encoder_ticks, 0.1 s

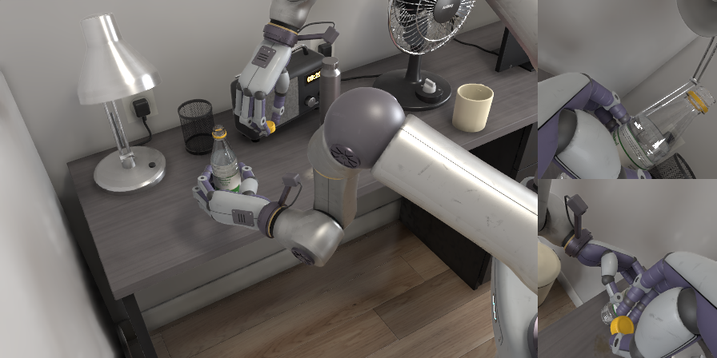R joints -13 39 75 13 50 -67, 578 -107 196, 2 -3 -100, 35 94 -2, 20, tips 17 33 137, 24 69 137, 6 70 138, -13 64 134. L joints -18 64 110 0 -75 69, 649 -28 123, 53 -84 -7, -85 -53 0, 45, tips 16 -16 137, 25 -77 138, 5 -78 138, -14 -77 134. Camera 273 655 745, 29 -71 -64, -94 -33 -7
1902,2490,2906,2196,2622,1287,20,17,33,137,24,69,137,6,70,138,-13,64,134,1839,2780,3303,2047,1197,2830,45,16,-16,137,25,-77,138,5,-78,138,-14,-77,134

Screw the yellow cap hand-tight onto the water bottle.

1908,2447,2909,2207,2693,1236,5,18,52,131,23,59,134,5,61,135,-13,64,134,1832,2777,3351,1965,1181,2844,30,19,-37,133,24,-67,135,5,-72,136,-14,-74,133
